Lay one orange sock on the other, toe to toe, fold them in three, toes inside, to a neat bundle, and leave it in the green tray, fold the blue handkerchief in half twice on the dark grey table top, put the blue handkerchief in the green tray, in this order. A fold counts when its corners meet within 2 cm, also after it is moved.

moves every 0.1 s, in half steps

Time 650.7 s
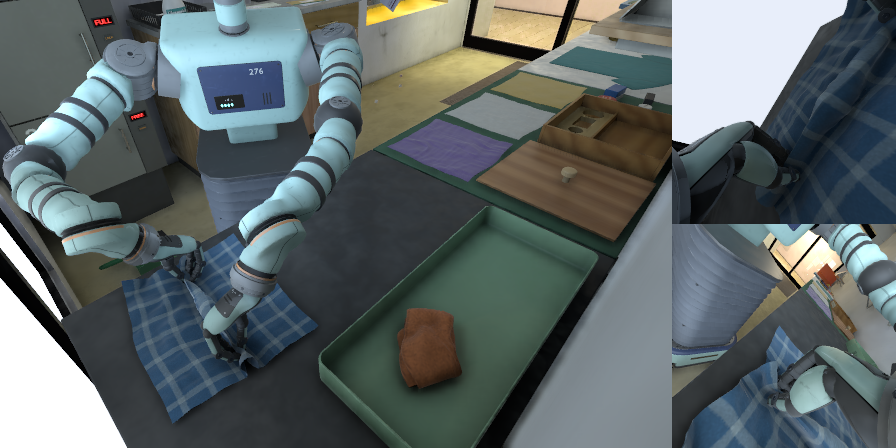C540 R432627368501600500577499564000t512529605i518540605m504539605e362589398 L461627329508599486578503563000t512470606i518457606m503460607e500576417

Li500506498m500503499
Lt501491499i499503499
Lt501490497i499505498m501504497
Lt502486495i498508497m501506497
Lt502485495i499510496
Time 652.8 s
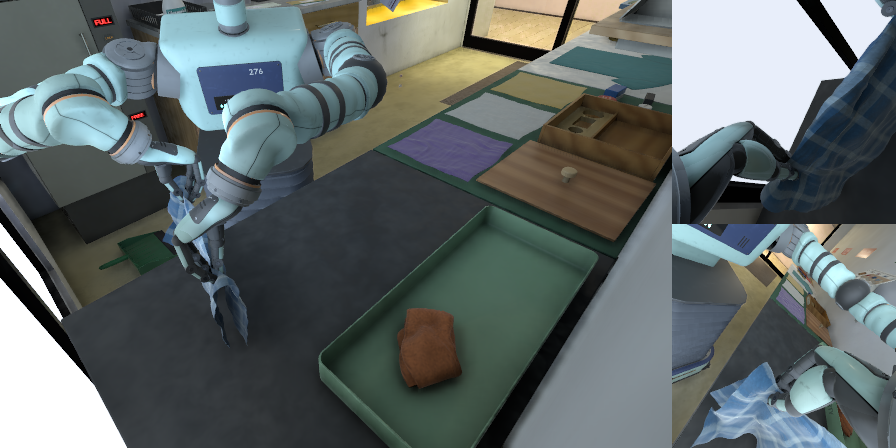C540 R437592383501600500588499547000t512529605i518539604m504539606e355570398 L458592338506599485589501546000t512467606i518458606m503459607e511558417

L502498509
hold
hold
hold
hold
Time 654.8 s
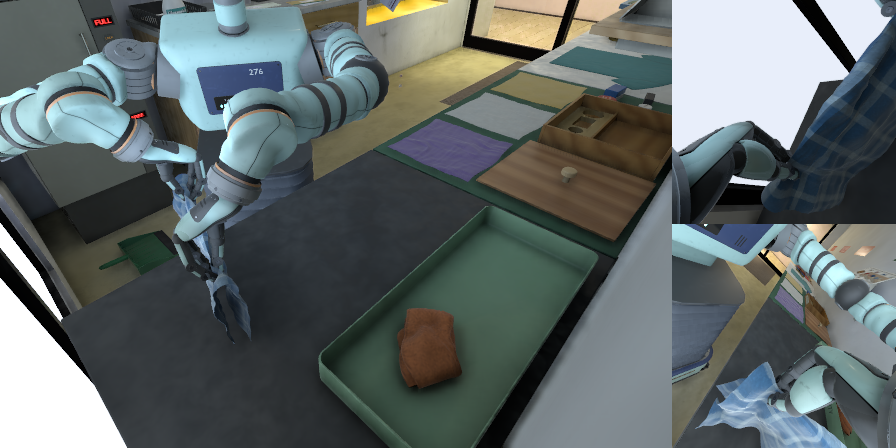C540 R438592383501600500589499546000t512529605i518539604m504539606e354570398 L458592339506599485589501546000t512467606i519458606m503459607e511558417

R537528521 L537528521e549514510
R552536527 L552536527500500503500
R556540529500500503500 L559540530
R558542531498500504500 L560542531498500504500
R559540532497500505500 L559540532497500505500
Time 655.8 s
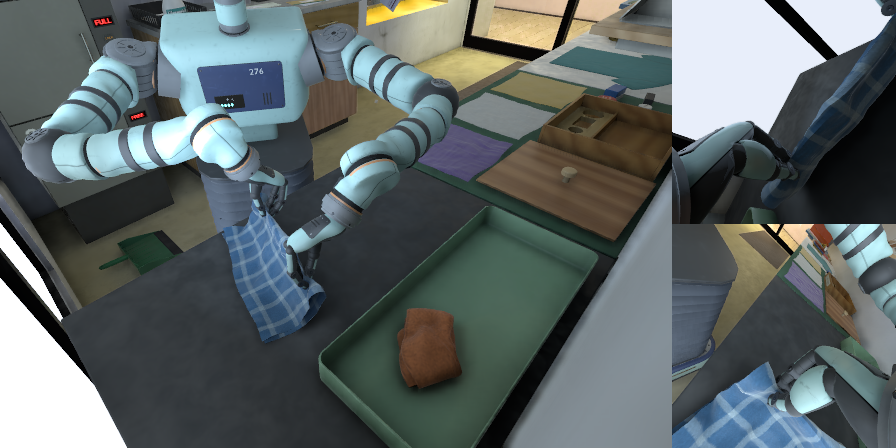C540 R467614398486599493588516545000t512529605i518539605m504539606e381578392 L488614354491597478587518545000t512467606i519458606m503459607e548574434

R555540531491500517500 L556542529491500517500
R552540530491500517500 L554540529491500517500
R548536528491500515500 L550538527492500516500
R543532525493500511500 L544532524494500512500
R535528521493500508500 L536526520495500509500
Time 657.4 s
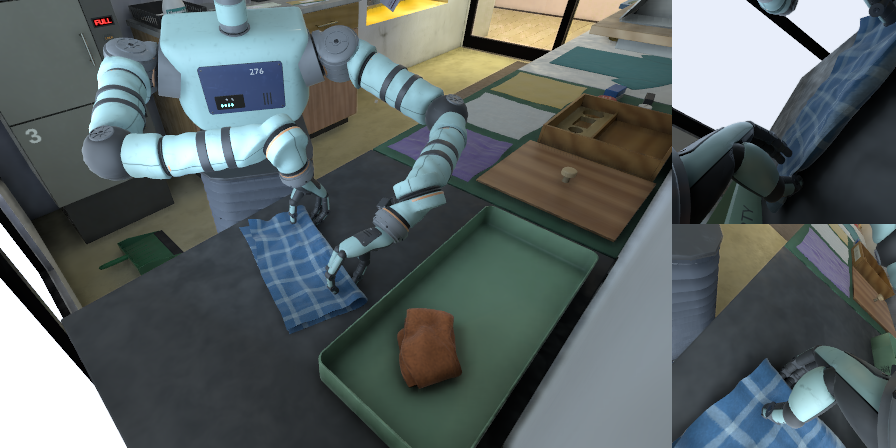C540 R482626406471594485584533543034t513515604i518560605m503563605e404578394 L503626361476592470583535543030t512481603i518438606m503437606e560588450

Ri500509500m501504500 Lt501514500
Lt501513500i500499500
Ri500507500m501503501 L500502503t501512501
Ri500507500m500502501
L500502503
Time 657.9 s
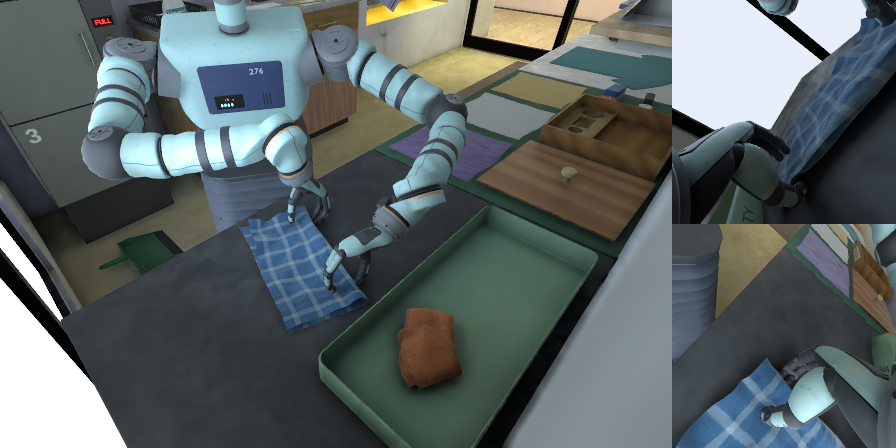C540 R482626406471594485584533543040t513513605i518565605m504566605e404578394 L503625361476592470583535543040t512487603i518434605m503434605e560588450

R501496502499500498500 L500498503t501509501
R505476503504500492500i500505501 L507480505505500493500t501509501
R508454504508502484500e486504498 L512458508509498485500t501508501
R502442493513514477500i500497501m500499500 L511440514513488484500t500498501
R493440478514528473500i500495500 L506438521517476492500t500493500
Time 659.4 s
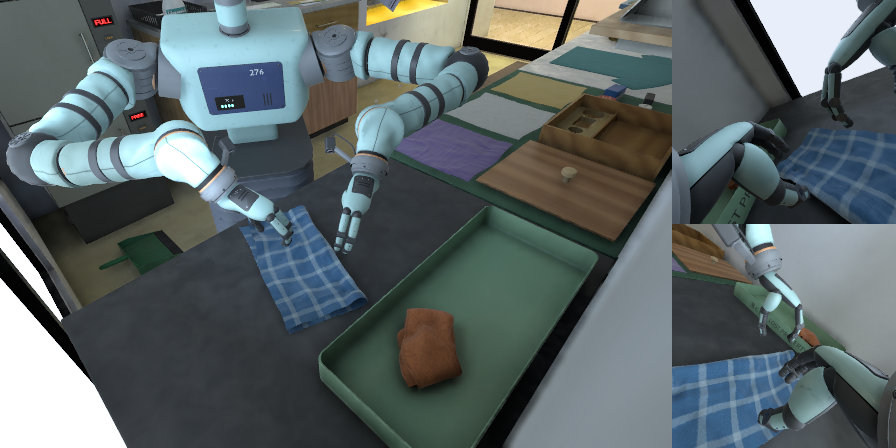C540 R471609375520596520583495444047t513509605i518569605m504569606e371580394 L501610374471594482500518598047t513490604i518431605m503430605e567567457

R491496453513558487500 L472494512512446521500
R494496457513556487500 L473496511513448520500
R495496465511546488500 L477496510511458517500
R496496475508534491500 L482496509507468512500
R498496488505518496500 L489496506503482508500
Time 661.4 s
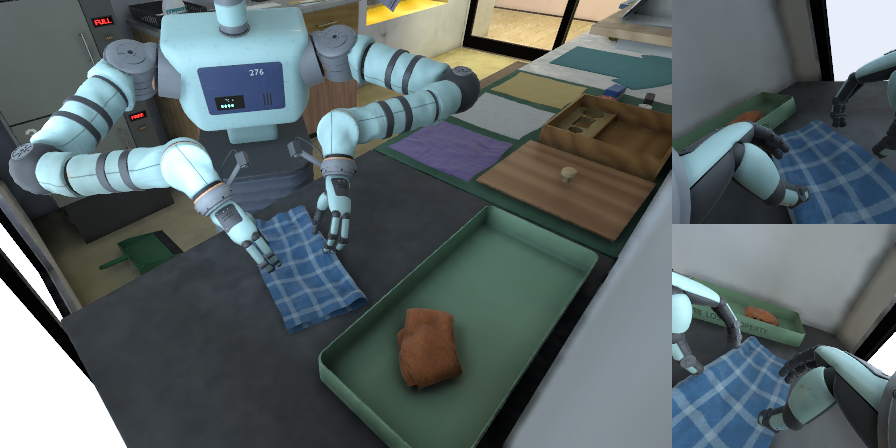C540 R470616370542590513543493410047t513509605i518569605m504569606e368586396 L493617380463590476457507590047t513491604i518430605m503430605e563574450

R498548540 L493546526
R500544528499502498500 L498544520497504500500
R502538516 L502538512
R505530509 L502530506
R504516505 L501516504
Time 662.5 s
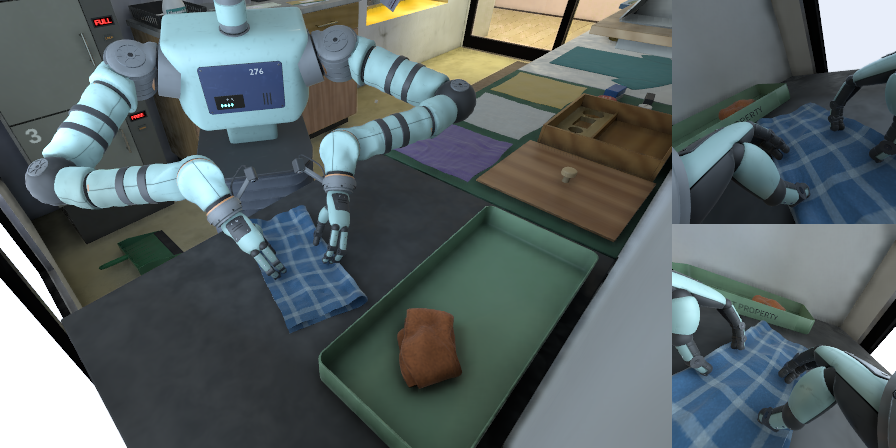C540 R470627376543590512541492409044t514510604i518567605m504568606e368596399 L492627384462589475459508591043t514489604i518433605m503432605e564582453

R500504500497502500500t499505500i500495500m499494500 L499504498499498498500i500505500m500505500
Rt499505500i500495500 Lt498496500i500505500m500505500
Ri500495500m500494500 L500504500499500498500t498496500i500505500
Rt499505500i500495500m500494500 Lt498496500i500505500m500504500
R500504500499500498500i500495500 Lt498495500i500505500m500505500
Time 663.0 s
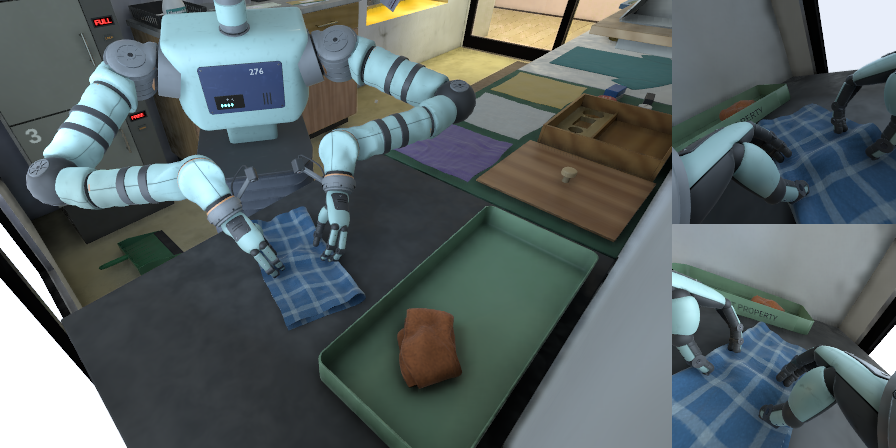C540 R470627376543590510541491409034t514514605i517559605m504562606e368596399 L492627384463589474459509591035t515486604i518440605m503437605e564582453

R500504500497500500500t498505500i500495500m500494500 L499504498497500500500i500505500
Rt498505500i500495500m500494500 Lt498495500i500505500m500504500
R500504500497500500500i500495500m500494500 L500504500496498498500t498495500i500505500m500504500
Rt498506500i500495500m499494500 Lt498495500i500505500m500504500
R500504500497500500500t498506500i500495500m499494500 Lt497495500i500505500m500504500
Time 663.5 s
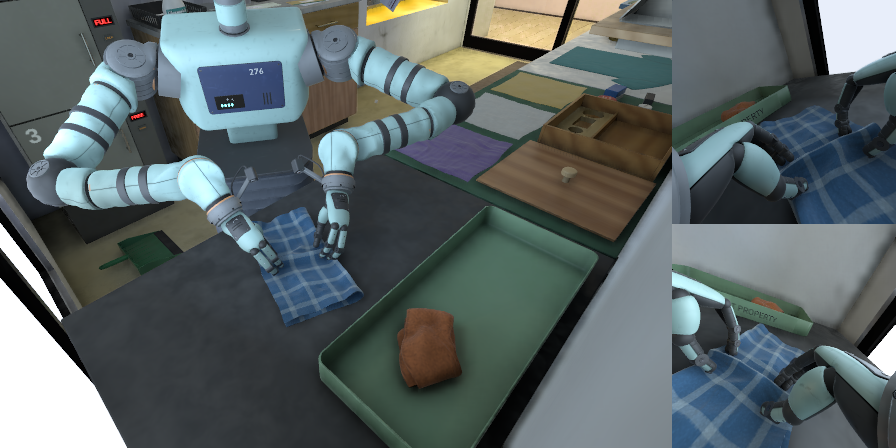C540 R470627376544589508541488409024t515518605i517552605m504556606e367597400 L492627384464589472459512590025t515483605i518448605m504442605e564583454

R500504500497500500500t498506500i500494500m499494500 L500504497496500498500t497494500i500505500m500505500e498500497
R500506500497500500500t498506500i500494500m500494500 Lt497494500i500506500
R500506503497500500500t499506499i500494499m500493499 L499504498496500498500t497493499i500506499m500505500
R500506503498500497500t499507499i500494499m500493499 L498504501496500498500t497493499i500506499m500505500
R500506503498500497500t499506499i500494499m500493499 L498504501496500498500i500505499
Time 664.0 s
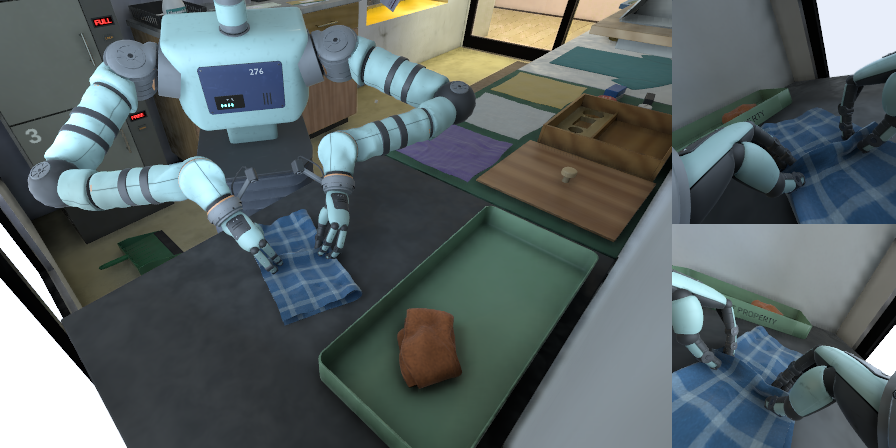C540 R471627376545589505541484410010t514525605i518545606m504551606e367598400 L493627384464588469459515590011t515476605i518456605m504447605e564583454

R500506503497500500500t499506500 L498504501496500498500t498495500i500504500m500505500
R500506503497500500500t499501499i500494498m500494499 L498504501496500498500t498496500i500504499m500505500
R498506501497500500500t499505499i500496499m500497499 L498504501496500498500t499495500m500505500
Rt499509497i499494498m500495498 Lt499495500i500503499m500506500
Rt500512497i499493497m500495498 Lt499494499m500506499
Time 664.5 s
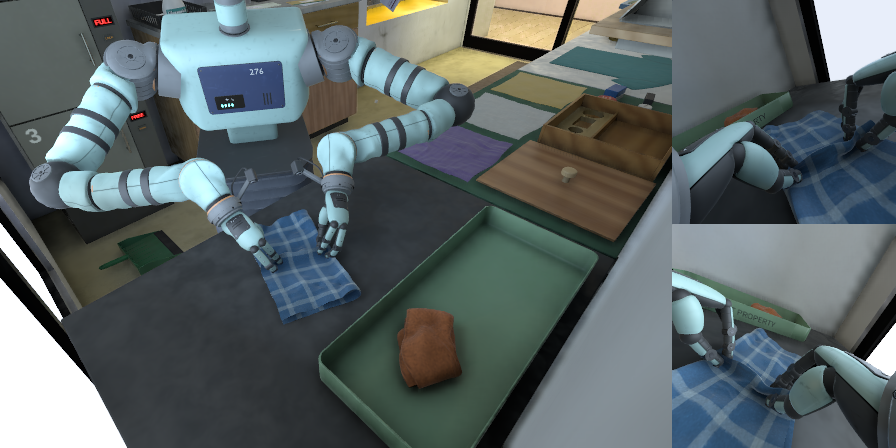C540 R471627376546589502541481411005t514527605i518541605m504548606e366599401 L493627384466587465460520589005t514472605i518459605m504450606e564584454

R498506501500500500500 Lt499493499m500507499
Lt499497499m500507499
Lm500507499
Lm500508499
Lm500508498
R498502501 L497504502m500509498
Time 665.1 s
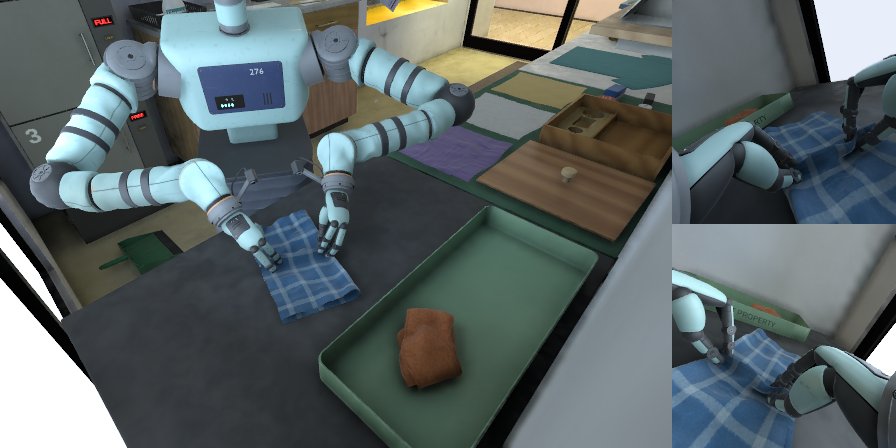C540 R471627376547588502541480411003t514529604i518541605m504548605e366600401 L493626383466587465460520589003t514472605i518459605m504453607e564584454

R498486501501504502500 L497488502503502500500m500509498
R498464501503508500500 L500468503503506500500t499494498i499502499m500504497
R498446501502508499500t499508498i499494498m500498499 L501446502503508500500t500489497i499505498m500503497
R498436504502508499500t499505499i499496499m500499500 L500436503503508500500t500491498i499504499m500501499
R498434504504506502500t499504499m499500500 L500434503503508500500t500493499
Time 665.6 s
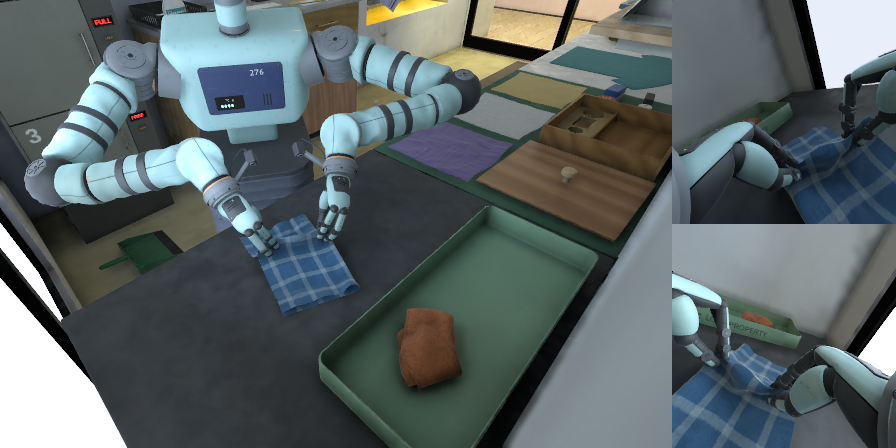C540 R470615376547588500535482408001t513529605i518541605m504545605e368595399 L493615384464588469465518592000t513471605i518459605m504458605e565577455

R498432501505506503500t500505499m500499500 L501430502504506502500t500493498e504446502
R497430500507504502500i499496499 L500428500507504502500e502444499
R496428501507502502500 L497428502510502503500t500492498e498448497
R487432506511500504500 L486432508511500504500
R476438514514498504500 L476438514511498504500
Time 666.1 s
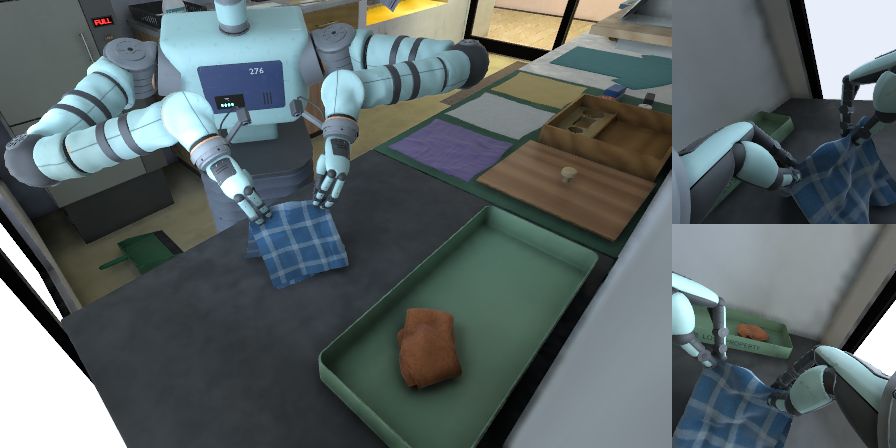C540 R468597377544590507533491406001t513529605i518541605m504545605e369581395 L491597385461589477467509594000t513471605i518459605m504458606e566562454

R457458524514498504500 L459460525514498504500
R444478529514498504500t500506498i500495498 L444478532514498504500
R438492531512496506500t500507498i500494498m500498499 L436490535514498504500t500491498m500502499
R438498534512496506500t501508497 L439496536514498504500t500492498
R445498531511496504500t501509497i499493497 L446498532511498504500
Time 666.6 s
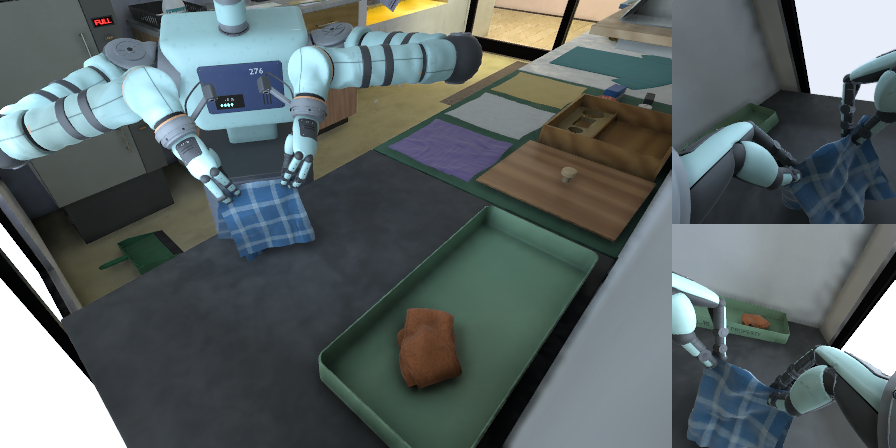C540 R453593385540590518535503407001t513529605i519540605m503544605e357573397 L476593393458590487464496593000t513471606i518459605m504458606e558556445

R456498525511498504500t501510497i498493497m500497499 L456498528508498504500i500505498
R476498514t501512497i498492497 L475498517
R492498506 L492498506
Rt501508497i499493497m500498499 Lt500491498m500503499
Rt500506498i500495498m500499499
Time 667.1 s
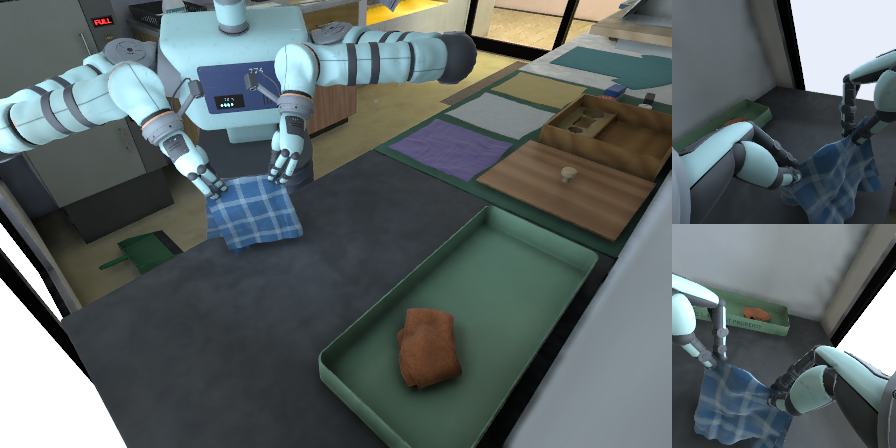C540 R449593387539590522536507407001t513529605i518540605m503544605e351571400 L471593396457589489464493593000t513471606i519460605m503458606e554554440

hold
Lt500490497i499505498
hold
hold
hold
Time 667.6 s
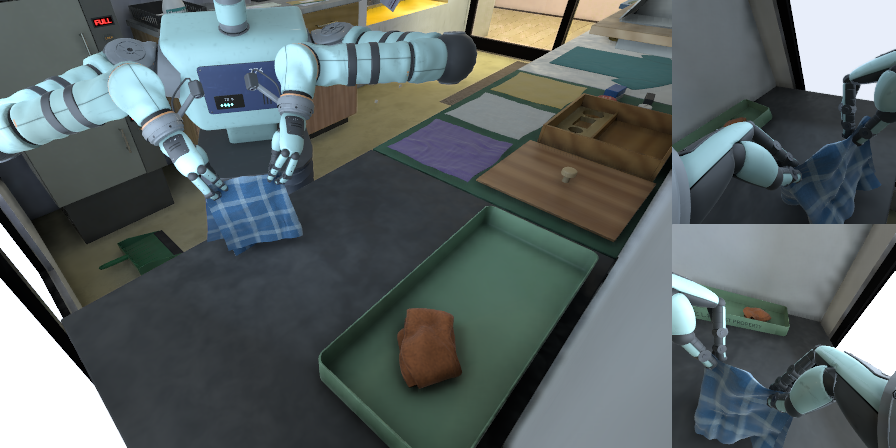C540 R449593387538590522536507407001t512528605i519539604m503544605e351571400 L471593396456589489464493593000t513472606i519460605m503459606e554554440

hold
hold
hold
R504516489497500500500 L504514489499500498500
R509534475496500498500 L510532474496500498500
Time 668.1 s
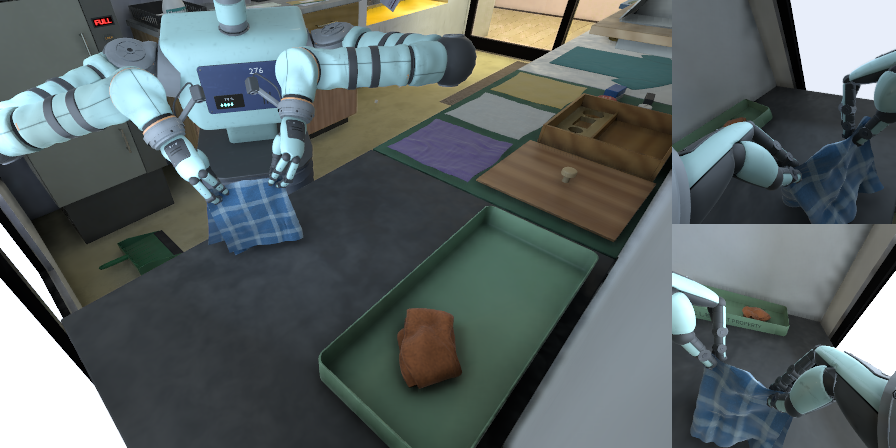C540 R449596385539590521536506407001t512528605i519539604m503544605e351573400 L472595394457590489464494593000t513472606i519460605m503459606e554556440

R515538460493500498500 L517540461493500498500
R519534449490500497500 L520536451492500496500t500489497m500503498
R524522443489500496500t501508498m500498500 L524522443489500496500t500488497i498506498
R523512439488500494500t501509497i498495498 L526510439486500496500t500487496m500504498
R524508437488500494500t501510497 L526508439486500496500t500486496i498507497
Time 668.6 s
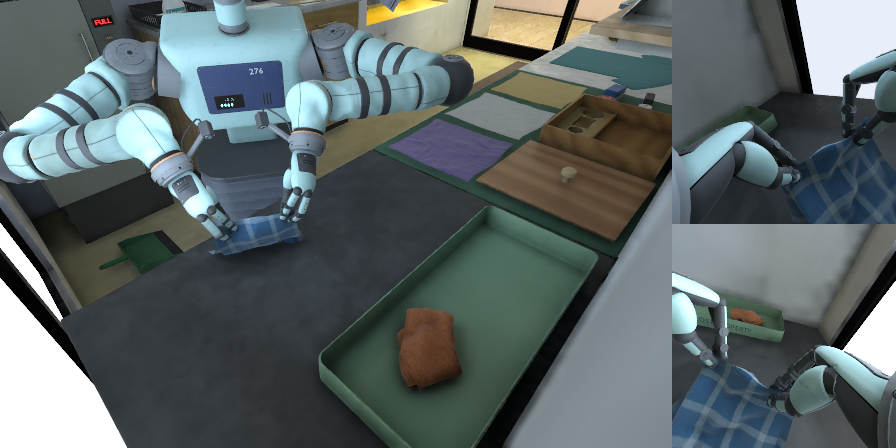C540 R455603370542590513537497407001t512528605i518540605m503544605e356582399 L478603378460590481464504593000t513471606i518459605m503460605e555565440

R524510437488500494500t501511497i499494498m500498499 L524512437489500496500t501485495i499509496m501504498
R523516439486500496500t501512497i499493497m501497499 L524516437489498496500
R521522440486502496500 L524522440488498497500e492524493
R521530443489502496500t501512496 L522530444488500497500
R522536447489500496500m500497498 L522536447489500496500
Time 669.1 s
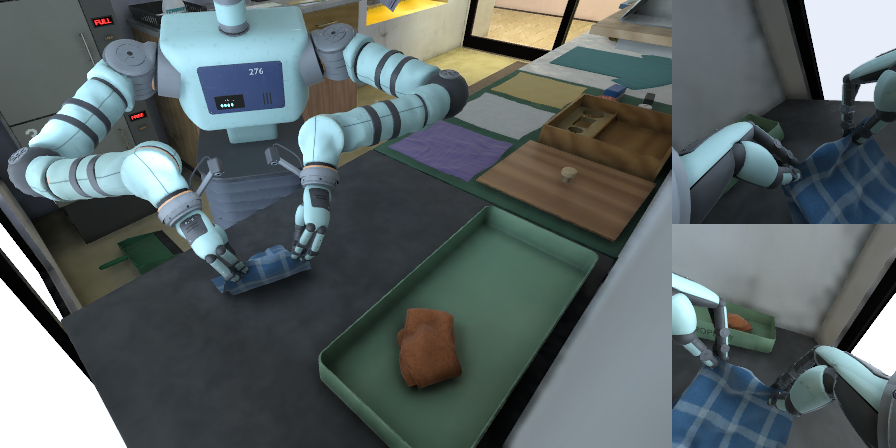C540 R462610353545589505536487408000t512529605i518541605m504544606e364589398 L485610361463589473464514592000t514470606i519459605m503460605e554571439

R520540451489500496500 L521540450489500496500
R517542451489500496500 L518542452490500497500
R517542454492500496500 L518540455490500497500
R516540459492502496500 L518540458492500496500
R514536463492502496500 L514536463492498496500
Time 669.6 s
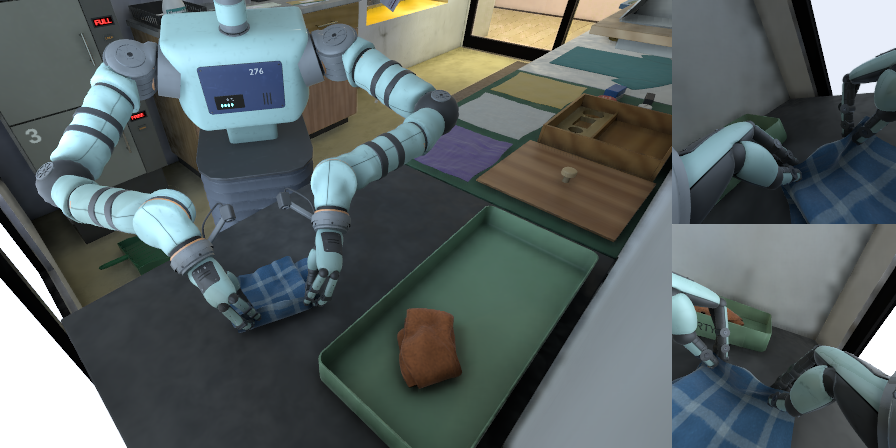C540 R467623340548588498536479409000t512529605i517541605m504544605e373596399 L490623348466588466465522591000t514470606i519459605m503460605e550581437

R510528471493500498500 L512528473493498498500
R506514485 L506514485e489508493
Rt501510497m500497499 Lt500487496i497508496
R498498501i499493497 Lt500488497i498508497
Rt501506498i500495498m500498499 Lt499491498i498506498m500502499
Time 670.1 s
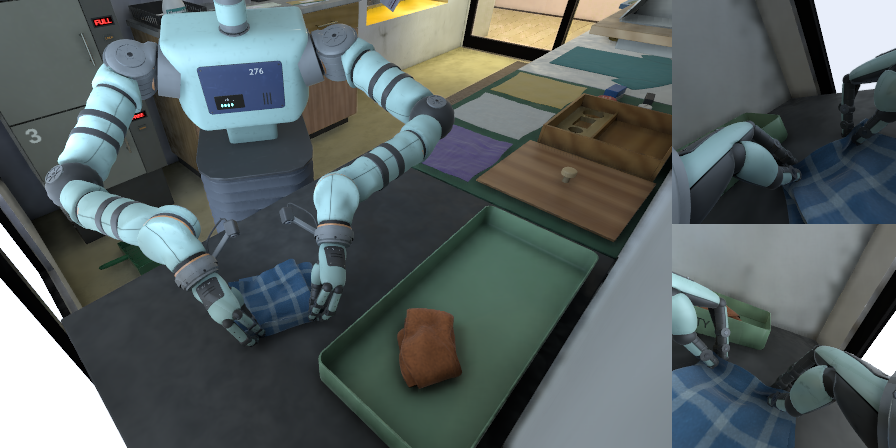C540 R469626336549587496536476410001t512529605i517541605m503544605e376598399 L491626345467587464465524590000t514470606i518458605m503459605e548583436

Rt501507498i500494498 Lt500491497i499507497
Rt501506499
Ri499495498m500499499 Li499506498
Rt500502499i500501500m500504500 Lt499497499i499500500m500497500
R500494503t500494499i500513501m500512500 L501496502t499506499i500488501m500488500
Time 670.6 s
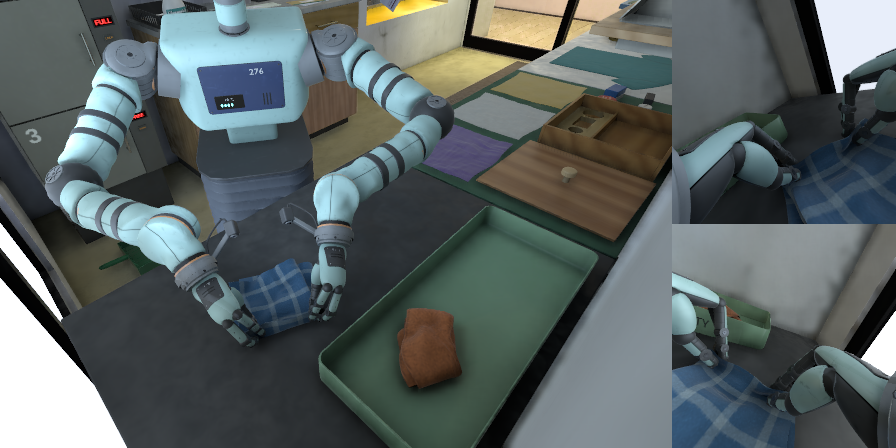C540 R469626336548587496536476410002t513528605i518541605m503546605e376598399 L491626345467587464465524590000t513470605i518457606m503457606e548583436

Rt500488499i500521500m500515500 L501494502t499513499i500485500m500478501
R498490501t500488500i499519500m500514500 L498490501t499514499i500482500m500483500
R499476498503500500500i500513499m500509500 L500476500501500502500i500487499m500489499
R499460498507500502500t500501500i500501500m500500501 L502458499507500502500t500498500i500499499m500503499
R492448506511500504500t500501500i500500499m500499500 L499448508511500504500t500499500i500499499m500500499
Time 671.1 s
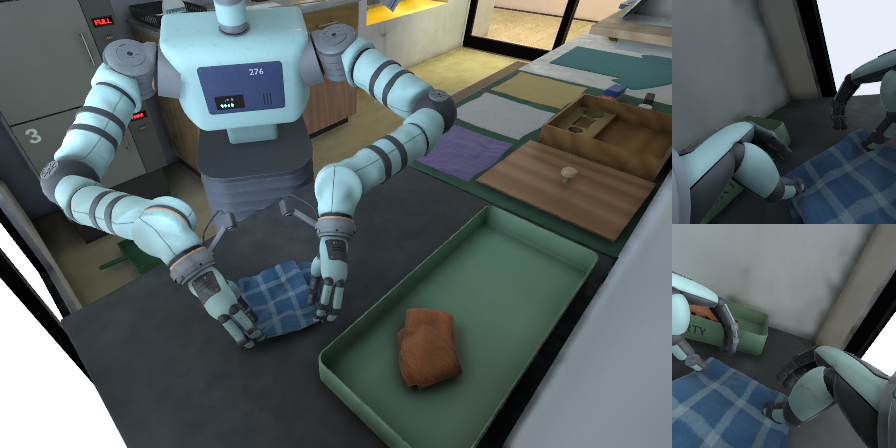C540 R468620336547588499536480409030t513518604i518560605m503561606e376595397 L491620345466588467464520591028t512481604i518441605m503441605e549580436

R484446518512500506500i500499500m500499500 L492448522512500506500
R473458537514500504500t500499500 L481458541515502506500m500498500
R463472550514500504500 L477472554515500506500t500501500e510470503
R458480556515500506500 L473480562514500504500
R458482556515500506500 L473482562514500504500
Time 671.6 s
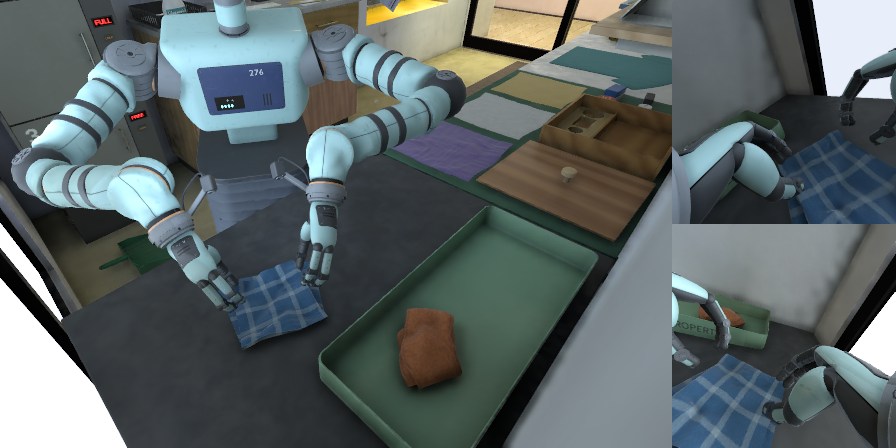C540 R459612347543590510536493407030t513518604i518560605m503560605e367589397 L486612358461589478463507593029t512481604i518439605m503439605e552571437

R463484550512500506500 L477482554514500504500
R471488541511500504500 L481486543511502504500
R483492524 L489492524
L496496508
hold
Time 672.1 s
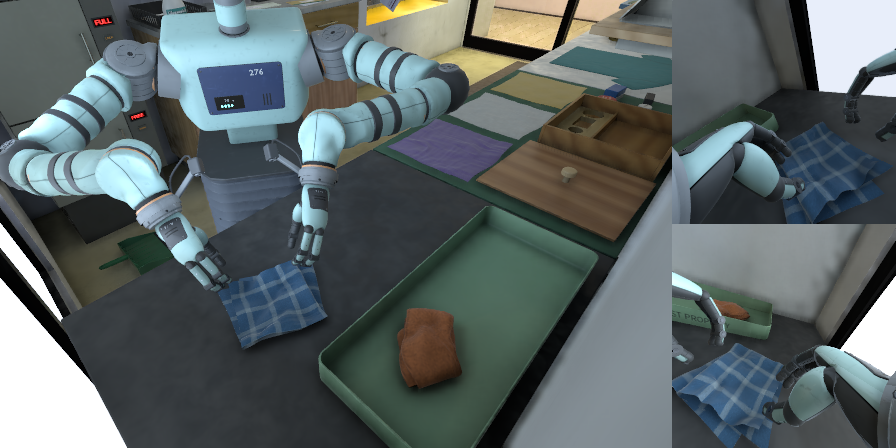C540 R454610354541590515536500407030t513518604i518560605m503560605e360586398 L482610365459590484464500593029t512482604i518439605m503439605e553568438

hold
R497506502492500499500t500497500i500503500m500503500 L504506505506500488500
R492514503480500498500t500492500i500508500m500508500 L507518509509498475500
R490520503473500495500i500508500 L509524511511500469500
R490522503472500494500 L509526511511500466500
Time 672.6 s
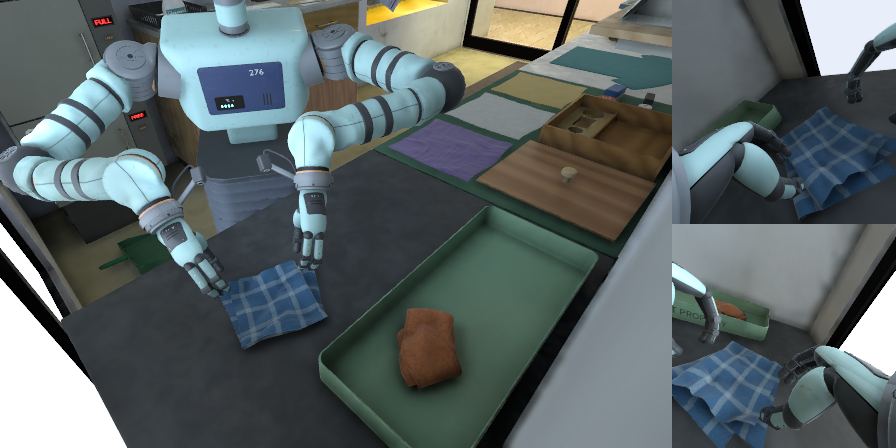C540 R452614354543590502536485408043t513511604i518567605m503567606e357590401 L485615367476597490464501593029t512482604i518439605m503439605e550567435

R492524503472500494500 L512530511513500464500
R492526503473502495500e486538524 L512530511512500467500
R492530503479502496500 L509532508509500475500
R495532504485500497500 L505534506506500482500
R500532503 L502534506
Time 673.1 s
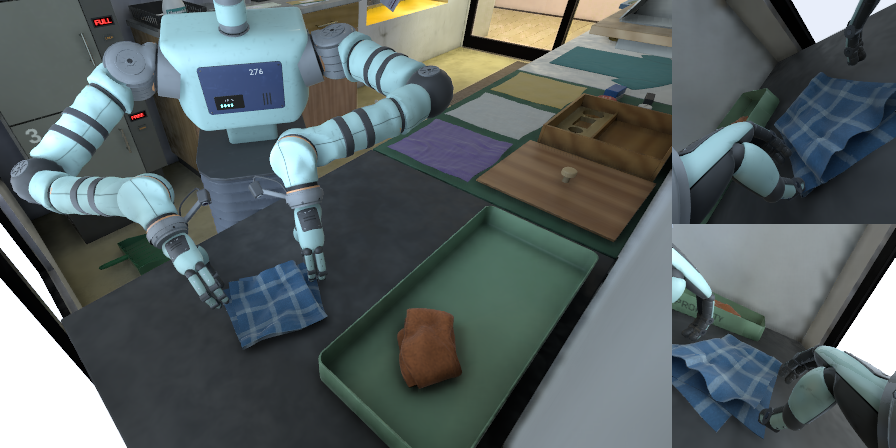C540 R451622353547587484534466412046t513510604i518569605m503568606e353600407 L488625369500600499464501593029t512482604i518439605m503439605e543567430

R501526502 L500526503500500497500
R501514502 L501514502
R500502503
hold
hold
R503500508t499497500
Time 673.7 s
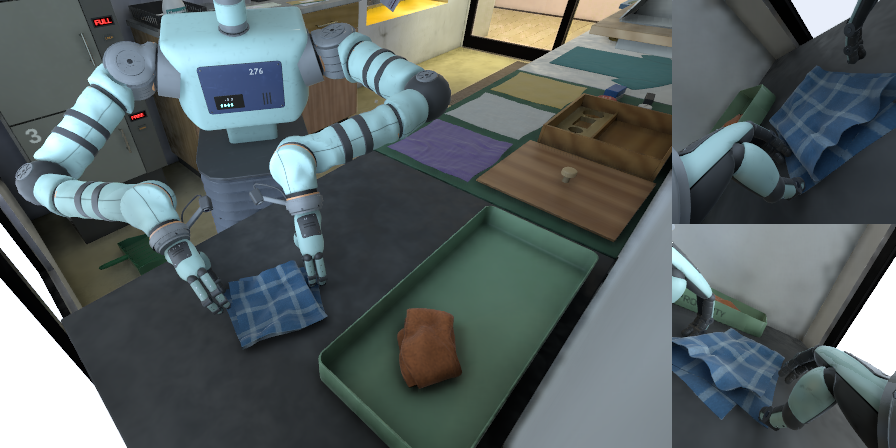C540 R451625353547587484534466412044t514512604i518569605m503568606e353603408 L488627369500600499464501593029t513481604i518439605m503439605e543569429

R504500515 Lt500501501
R506500518
R506498518t499495501
R506498518
R508500517t499494501
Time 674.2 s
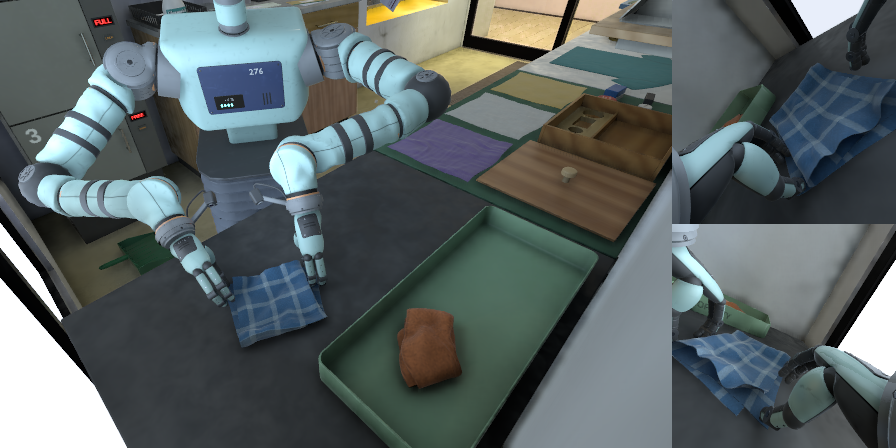C540 R452625357547587484534466412043t513512605i518569605m503568606e353604409 L488627369500600499464501593029t513481605i518439605m503439605e543569429

R509500518t499494500
R511500517t500493500 Lt500502500
R512500516t500492500
R512500516
hold
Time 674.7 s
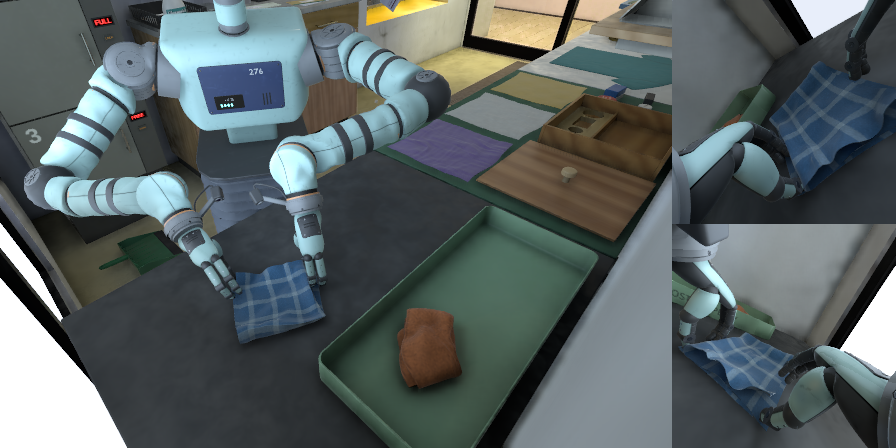C540 R454625361547587484534466412044t512512605i518569605m503568606e355606410 L488627369500600499464501593030t513482605i518439605m503439605e543569429

R504502505t500492500
hold
hold
Rt501492500 L507490505497502505500
L511476507493508511500
Rt501491499 L516468508488514517500
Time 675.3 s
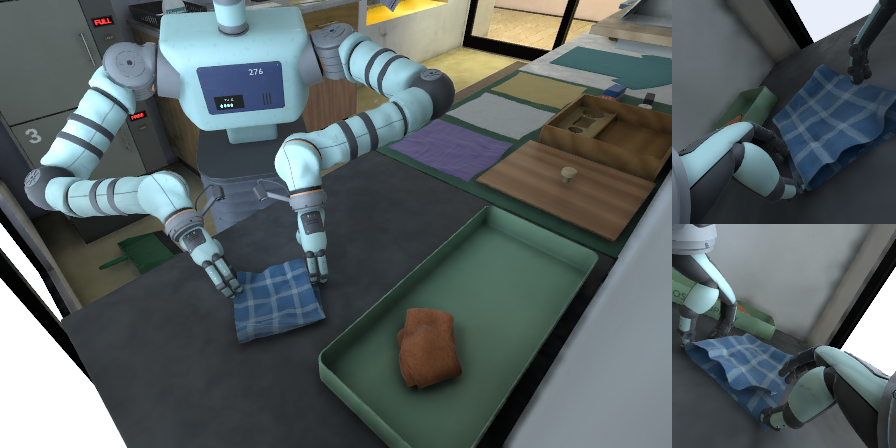C540 R454625361547587485534466412045t512511605i518569605m503568606e355606409 L489625369496600497467502594031t513483605i518439605m503439605e546568432

L516466508487518523500t500499500
L507474502487520526500
L495482497488520527500
L487486493491520527500e521510524
L484488492490522526500
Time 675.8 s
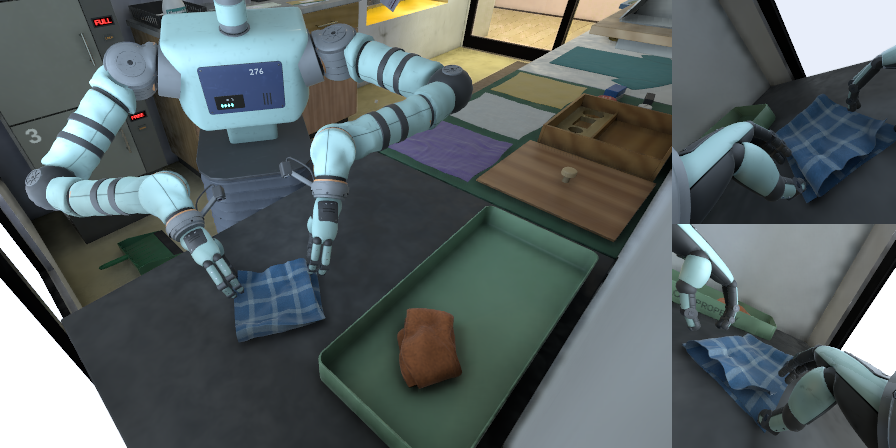C540 R455625361547587484534466412047t513509604i518569605m503568606e355606410 L488619368472595489483507598030t513482605i518439605m503439605e556570441

L484496492490520523500
Rt499494501 L487506493492516522500
L492518496496510514500
L497528500
Rt499494500 L496532501
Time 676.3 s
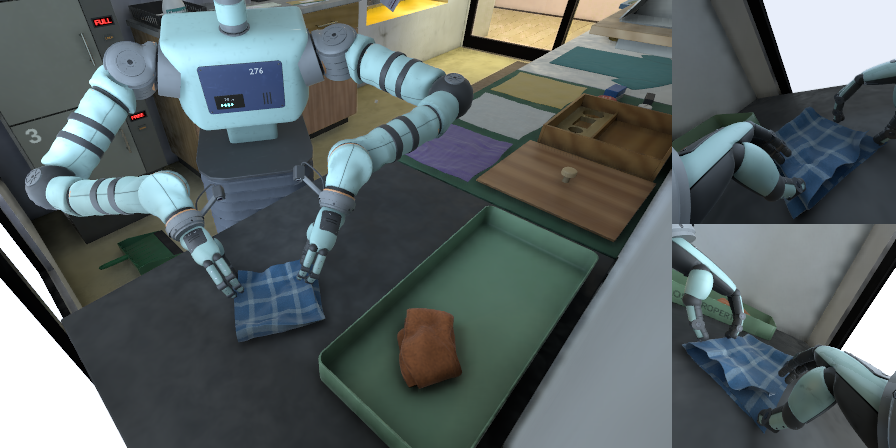C540 R455625361547587484534466412047t513509605i518569605m503568606e355606410 L485623367457589488494511599030t513482605i518439605m503439605e558576444

Rt499494500 L496528501
L498518501
Rt498495500
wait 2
R501502502
R500500503 Lt498501500
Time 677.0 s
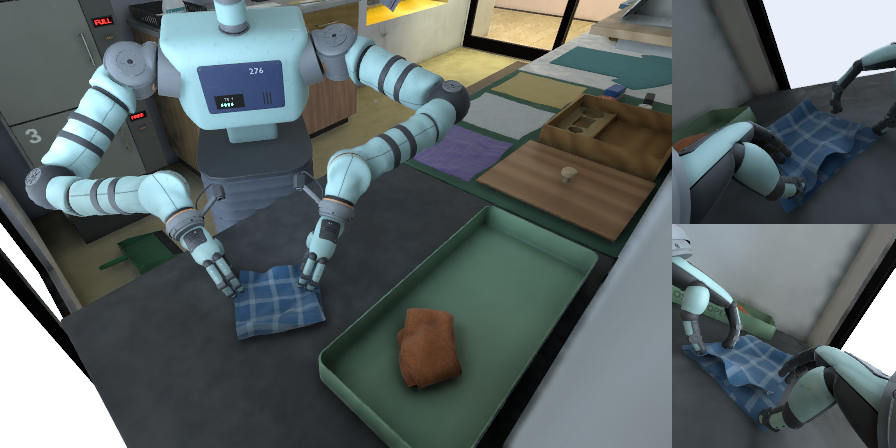C540 R455625361547587484534466412046t513510605i518569605m503568606e355606410 L484626367456589488494511599029t514481605i518439605m503439605e557579444

R497488505
R496472511t498495499
R508458517t500500499 Lt498501500
R523456520t501504500
R539472510 Lt498501500
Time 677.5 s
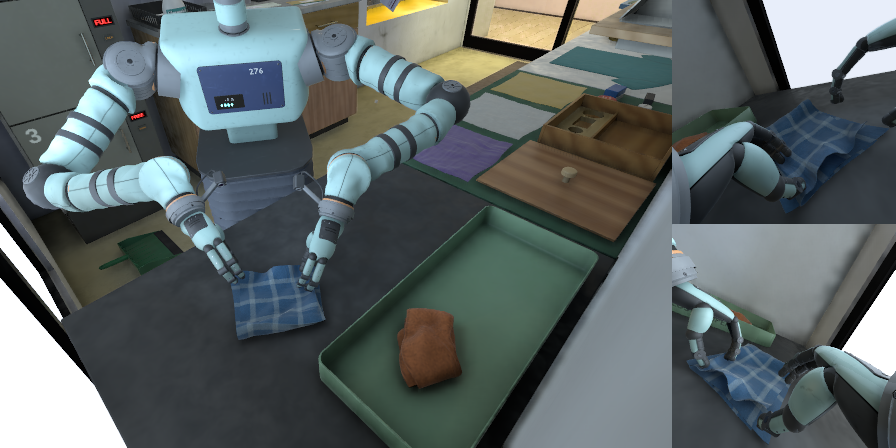C540 R456618365547587484534466412049t512507604i518569605m503568606e357604408 L484626367456589488494510599030t513482604i518439605m503439605e558579444

R550486496498500501500t501503500e550496476 Lt497501500m501501501
R556496487
R550504483
R531516488
R511524494 Lt497501500m500500499
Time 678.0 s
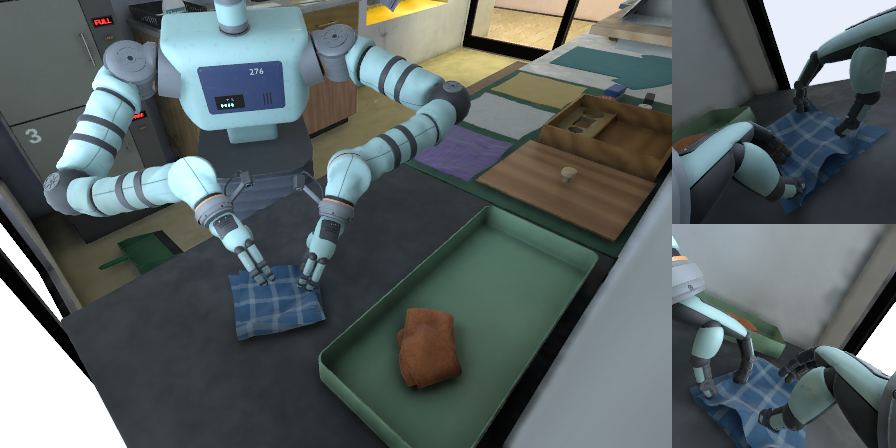C540 R469618361546587484534466412046t513510604i518569605m503568606e369605404 L485626367456589488494510599029t513482604i518439605m504440606e558579444

R499528498
R496526501
R490518500 Lt496501500m499499500
R486510501
R482504499
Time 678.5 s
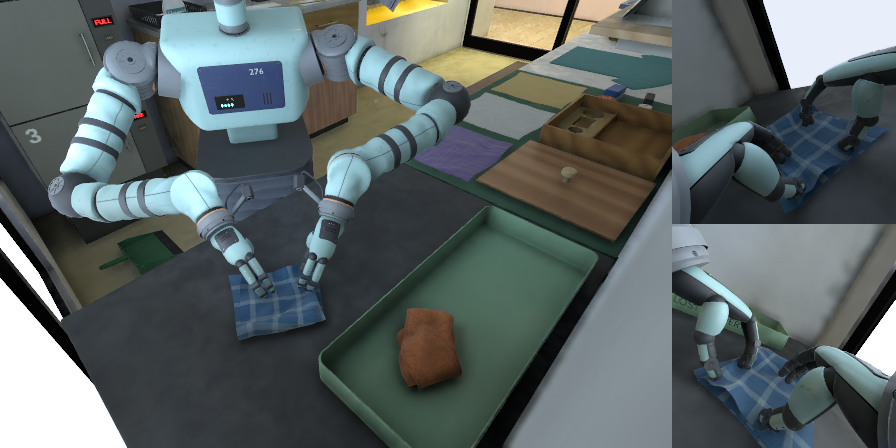C540 R468625361546587484534466413046t514510604i518569605m503568606e368608406 L484626367456589488494510599029t513482604i518439605m504439605e558579444

R480500498
R479500499 Lt496502500
R480500501t497499501
R480498501
R480498501t496497500
